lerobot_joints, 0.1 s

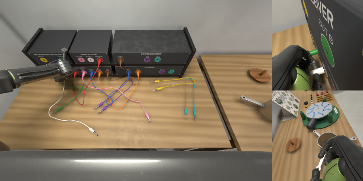R joints 79 106 -86 129 -143 81 -19, 362 -563 286, 73 -15 -67, -34 -92 -17, 14, tips 17 27 106, 17 68 108, 6 44 74, -10 40 66, -22 39 59. L joints 74 52 -108 79 39 -67 153, 564 444 54, 44 -3 -90, 1 -100 4, 0, tips 15 -38 104, 18 -58 108, 7 -45 63, -10 -44 55, -22 -42 50. Torso joints 446. Base. Head 0 58. Camera 88 0 640, 53 0 -85, 0 -100 0
{"right_j1.pos": 79.3, "right_j2.pos": 106.2, "right_j3.pos": -86.0, "right_j4.pos": 129.3, "right_j5.pos": -142.8, "right_j6.pos": 81.1, "right_j7.pos": -18.5, "right_grip.pos": 15, "right_thumb_x.pos": 16.7, "right_thumb_y.pos": 26.5, "right_thumb_z.pos": 106.4, "right_index_x.pos": 17.1, "right_index_y.pos": 67.7, "right_index_z.pos": 107.8, "right_middle_x.pos": 6.0, "right_middle_y.pos": 43.6, "right_middle_z.pos": 74.5, "right_ring_x.pos": -9.9, "right_ring_y.pos": 40.1, "right_ring_z.pos": 65.8, "right_little_x.pos": -21.7, "right_little_y.pos": 39.3, "right_little_z.pos": 59.1, "left_j1.pos": 74.4, "left_j2.pos": 51.5, "left_j3.pos": -108.0, "left_j4.pos": 79.3, "left_j5.pos": 38.5, "left_j6.pos": -67.2, "left_j7.pos": 153.0, "left_grip.pos": 0, "left_thumb_x.pos": 15.0, "left_thumb_y.pos": -37.7, "left_thumb_z.pos": 104.1, "left_index_x.pos": 18.3, "left_index_y.pos": -58.2, "left_index_z.pos": 107.9, "left_middle_x.pos": 6.7, "left_middle_y.pos": -45.1, "left_middle_z.pos": 62.6, "left_ring_x.pos": -10.4, "left_ring_y.pos": -43.7, "left_ring_z.pos": 55.2, "left_little_x.pos": -22.2, "left_little_y.pos": -42.0, "left_little_z.pos": 50.4, "t1.pos": 445.5, "forward.pos": 0.0, "left.pos": 0.0, "turn_left.pos": 0.0, "pan.pos": 0.1, "tilt.pos": 58.3}

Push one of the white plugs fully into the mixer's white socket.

{"right_j1.pos": 79.3, "right_j2.pos": 106.1, "right_j3.pos": -86.1, "right_j4.pos": 129.2, "right_j5.pos": -142.8, "right_j6.pos": 81.1, "right_j7.pos": -18.5, "right_grip.pos": 15, "right_thumb_x.pos": 16.7, "right_thumb_y.pos": 26.5, "right_thumb_z.pos": 106.4, "right_index_x.pos": 17.0, "right_index_y.pos": 67.5, "right_index_z.pos": 107.7, "right_middle_x.pos": 6.0, "right_middle_y.pos": 43.6, "right_middle_z.pos": 74.4, "right_ring_x.pos": -9.9, "right_ring_y.pos": 39.9, "right_ring_z.pos": 65.6, "right_little_x.pos": -21.5, "right_little_y.pos": 39.5, "right_little_z.pos": 58.3, "left_j1.pos": 74.5, "left_j2.pos": 50.3, "left_j3.pos": -107.5, "left_j4.pos": 77.2, "left_j5.pos": 38.9, "left_j6.pos": -66.3, "left_j7.pos": 151.9, "left_grip.pos": 0, "left_thumb_x.pos": 22.3, "left_thumb_y.pos": -64.2, "left_thumb_z.pos": 83.5, "left_index_x.pos": 26.5, "left_index_y.pos": -24.2, "left_index_z.pos": 79.7, "left_middle_x.pos": 6.7, "left_middle_y.pos": -45.1, "left_middle_z.pos": 62.7, "left_ring_x.pos": -10.5, "left_ring_y.pos": -43.7, "left_ring_z.pos": 55.1, "left_little_x.pos": -21.8, "left_little_y.pos": -42.7, "left_little_z.pos": 49.9, "t1.pos": 445.5, "forward.pos": 0.1, "left.pos": 0.0, "turn_left.pos": 0.0, "pan.pos": 0.1, "tilt.pos": 58.2}
